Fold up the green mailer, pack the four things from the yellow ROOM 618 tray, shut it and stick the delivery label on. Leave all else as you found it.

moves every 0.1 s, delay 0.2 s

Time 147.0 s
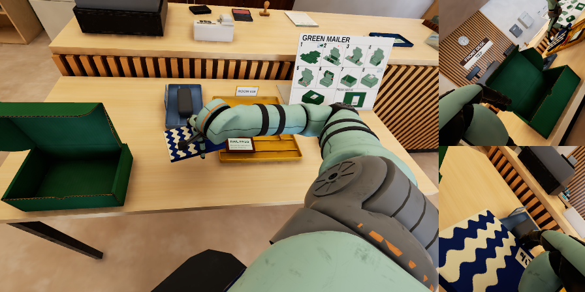C552 R489621337498600502463497593081t514479597i518600597m503599600e572587331 L382599251510592538476540411081t513510603i517411604m503411605e393570146 E459546

R466497460
R464498461
R462498464499501500500m501485503
R460497466499503500500e435489503
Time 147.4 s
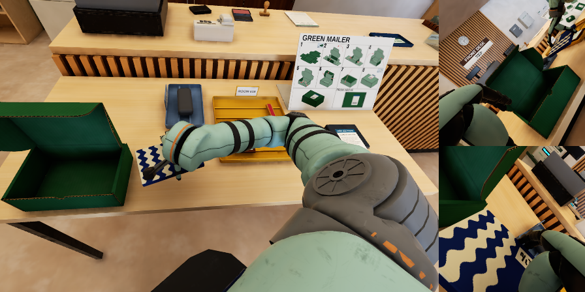C552 R476621322497600501459498591081t514479597i518600597m503599600e555594332 L382599251510592538476540411081t513510603i517411604m503411605e393570146 E459546

R458497469500505501500e432466508
R456497475500506501500e434459503
R453498483499506500500e440462495
R451498493499507500500e449469488
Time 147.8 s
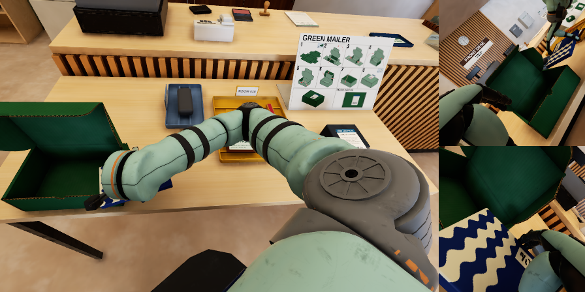C552 R457621308497600502464497593081t514479597i518600597m504599600e527590333 L382599251510592538476540411081t513510603i517411604m503411605e394570146 E459546

R450498502499508501500e459484482
R450498507499509502500e466498477
R453498515499509502500
R456498524500508502500t498512505m500484503
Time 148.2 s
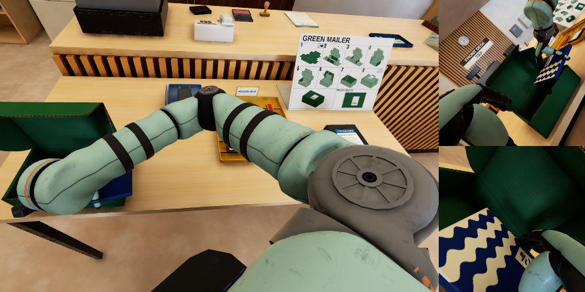C552 R432621306499600502477498597081t514479597i518600597m504599600e499577325 L382600251510592538476540411081t513510603i517411604m503411605e394570146 E459546

R462501528500507502500
R469508528500506502500
R480520522500504502500
R492534512
